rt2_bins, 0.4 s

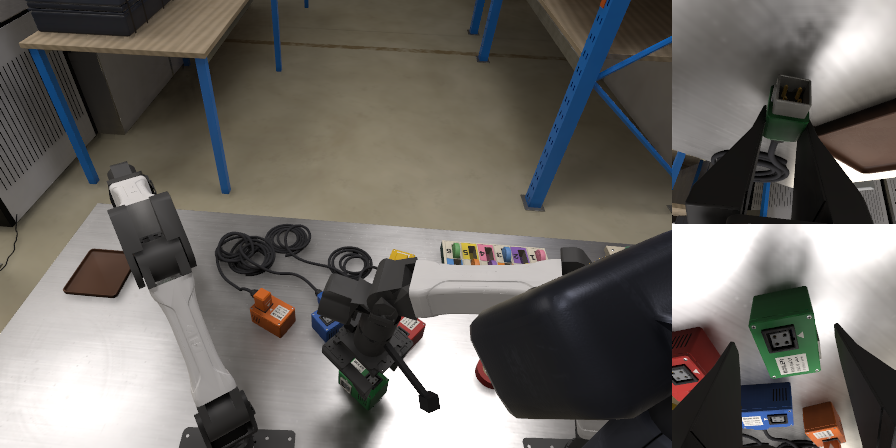R 156 56 75, 11 12 -99, -73 69 0, 75. L 485 575 21, 33 22 -92, -53 85 1, 26. Camera -239 135 817, 73 1 -68, 2 -100 2

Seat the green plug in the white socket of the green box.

0 128 128 128 128 128 128 1 108 113 154 126 130 132 200
